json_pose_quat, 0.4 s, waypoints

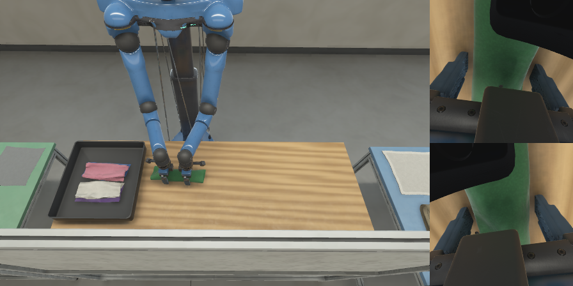R 509 -68 15, 0 0 -100, 100 -4 0, 94. L 514 58 15, 0 0 -100, -100 5 0, 94. Base. Camera 1092 206 1278, -54 0 -84, -1 100 1
{"right": {"position": [0.509, -0.068, 0.015], "rotation": [0.002, 0.723, 0.691, 0.001], "gripper": 0.094}, "left": {"position": [0.514, 0.058, 0.015], "rotation": [0.001, -0.690, 0.724, 0.000], "gripper": 0.094}, "base": [0.000, 0.000, 0.000]}

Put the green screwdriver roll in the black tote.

{"right": {"gripper": 0.082}, "left": {"position": [0.515, 0.058, 0.015], "gripper": 0.082}}
